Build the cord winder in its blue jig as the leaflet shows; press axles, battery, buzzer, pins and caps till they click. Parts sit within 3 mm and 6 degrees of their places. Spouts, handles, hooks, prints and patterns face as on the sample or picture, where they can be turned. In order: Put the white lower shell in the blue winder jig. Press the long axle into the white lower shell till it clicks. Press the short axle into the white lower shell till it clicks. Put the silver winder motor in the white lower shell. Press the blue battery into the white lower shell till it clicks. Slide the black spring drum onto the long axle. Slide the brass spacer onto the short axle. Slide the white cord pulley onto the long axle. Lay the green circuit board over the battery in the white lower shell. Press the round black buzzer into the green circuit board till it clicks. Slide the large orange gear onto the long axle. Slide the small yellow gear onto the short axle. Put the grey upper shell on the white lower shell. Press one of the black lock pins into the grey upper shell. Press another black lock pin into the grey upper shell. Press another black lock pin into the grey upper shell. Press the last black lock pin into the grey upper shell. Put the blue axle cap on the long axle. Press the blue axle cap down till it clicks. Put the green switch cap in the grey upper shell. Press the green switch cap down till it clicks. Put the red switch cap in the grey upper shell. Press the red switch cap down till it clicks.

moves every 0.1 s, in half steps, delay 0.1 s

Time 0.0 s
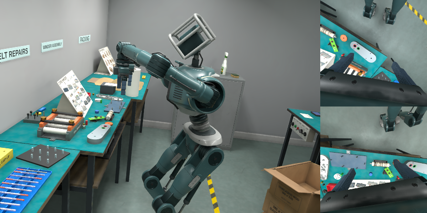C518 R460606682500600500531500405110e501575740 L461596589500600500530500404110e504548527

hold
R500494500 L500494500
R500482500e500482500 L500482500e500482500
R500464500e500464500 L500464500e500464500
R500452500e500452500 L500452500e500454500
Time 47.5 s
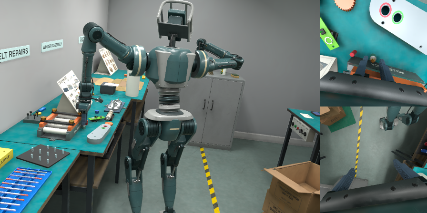C518 R581588767500600500408500461110e642558730 L410657614500600500504500400033e420527602

L498522500
L500512500
hold
hold
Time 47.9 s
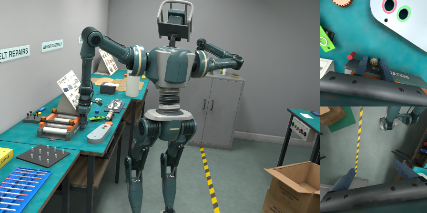C518 R581588767500600500408500461110e642558730 L409661614500600500504500400033e419533599

L500500500500500500482
hold
hold
hold
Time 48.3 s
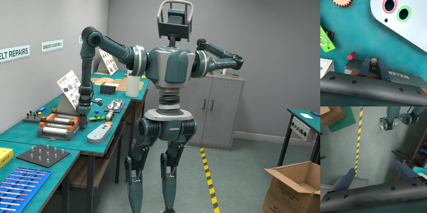C518 R581588767500600500408500461110e642558730 L409661614500600500504500400021e419533599

hold
L500500500500500500492
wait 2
L501482502
L504462509500496500500
L510452533500488500500
L516452562500480500500e535478484
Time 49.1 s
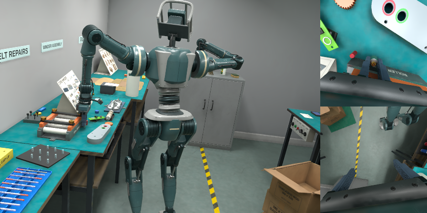C518 R581588767500600500408500461110e642558730 L410657615500600500505500400020e420529601

L516460586500472500500e529500474
L515470598500468500500e507520479
L511480608500466500500e482540489
L506486611502466500500e466552498
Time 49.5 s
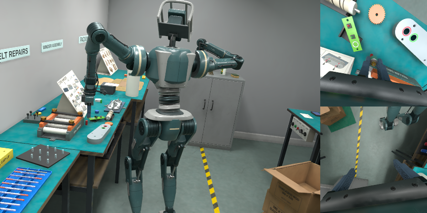C518 R581588767500600500408500461110e642558730 L413649631500600500523500403020e425528597

L504490610502466500500e450562510
L504492608500466500500e438564524
L506492609500464500500e435572540
L512492610500464500500
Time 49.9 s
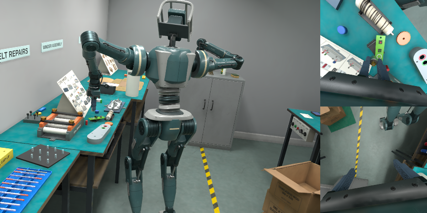C518 R581588767500600501408500461110e642558730 L414646655500600500546500411020e415540599

L519490608502466500500
L525490607502466500500
L530490604502466500500
L534490603500466500500
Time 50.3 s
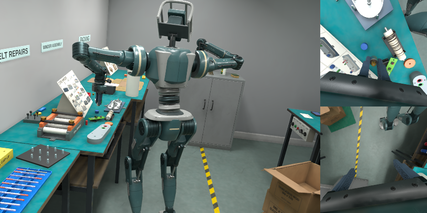C518 R581588767500600500408500461110e642558730 L417644677500600500567500426020e401556612

L539492602500466500500
L543494601500466500500
L547498600502466500500
L550502599502466500500e492548617
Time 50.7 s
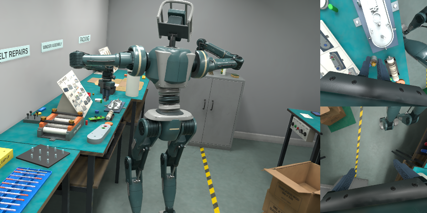C518 R581588767500600500408500461110e642558730 L425642699500600500583500445020e392571633

L547510592500468500500e501542612
L544518581500472500500
L532530555500482500500
L518540529502490500500
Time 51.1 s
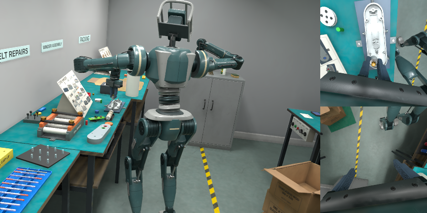C518 R581588767500600500408500461110e642558730 L435644719500600499594500465020e392581657

L508544510
L503538503
L500522500
hold
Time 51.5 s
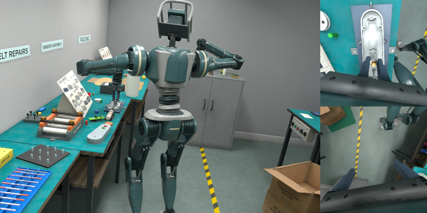C518 R581588767500600500408500461110e642558730 L438652723500600500595500470020e394586662

hold
hold
L500500500
L500504500
L500508500499500498500
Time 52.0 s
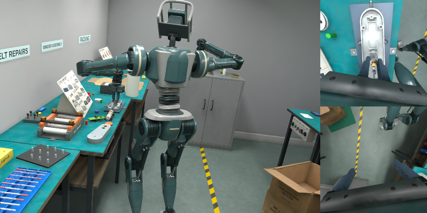C518 R581588767500600500408500461110e642558730 L438653723500600500595500470020e394586662

L500510500
L500510500
L500510500
L500510500
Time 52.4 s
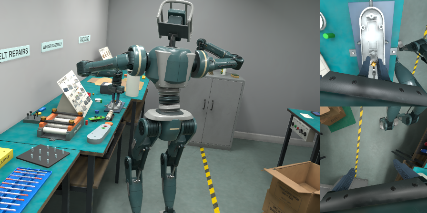C518 R581588767500600500408500461110e642558730 L438655723501600500595499470020e394587662

L498510500
L498510500
L500506500
hold
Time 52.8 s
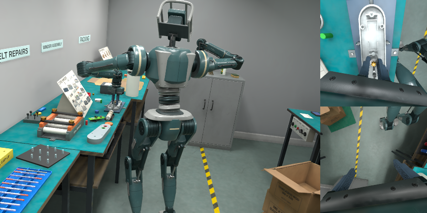C518 R581588767500600500408500461110e642558730 L437657723501600500595499470021e395588662

hold
L502500500
L502500500500500500510
L500500500500500500509
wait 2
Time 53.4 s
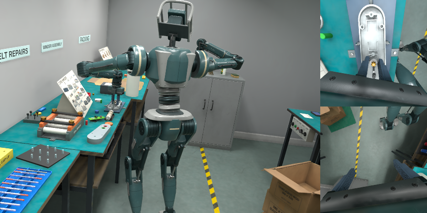C518 R581588767500600500408500461110e642558730 L438657723501600500595499470029e395588662

L500496500
L500478500
L500458500
L493450496
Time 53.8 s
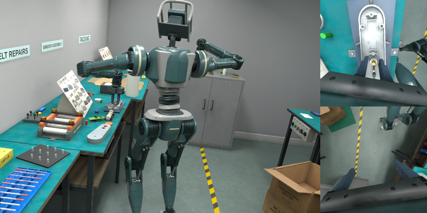C518 R581588767500600500408500461110e642558730 L437656723501600500595499470029e394587662

L482450491500500500540
L461446482500500500540
L443440474500500500540
L430436468500500500534
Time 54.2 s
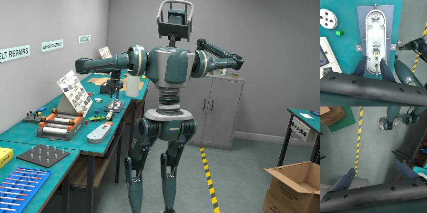C518 R581588767500600500408500461110e642558730 L433645721501600500595499470043e392582657

L424434465
L421434462
L421434462
L420436464
